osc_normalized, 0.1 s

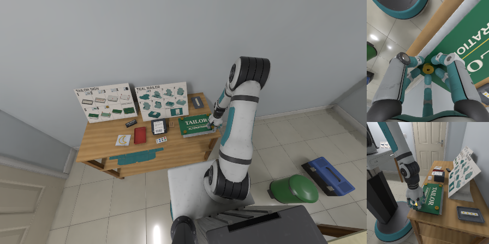R 490 -173 870, 0 0 -100, 97 -24 0, 36, tips 0 -26 147, 25 -8 147, 15 21 147, -15 21 147, -25 -8 146. Base. Head -11 55. Camera 13 171 1713, 56 -11 -82, -20 -98 0

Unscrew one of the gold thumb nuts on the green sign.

[-0.002, -0.004, -0.002, -0.001, 0.000, -0.307, 0.54, 0.000, 0.000, 0.000, 0.000, 0.000, 0.000, 0.000, 0.000, 0.000, 0.000, 0.000, 0.000, 0.000, 0.000, 0.000, 0.000, 0.000, 0.000, 0.000, 0.000]
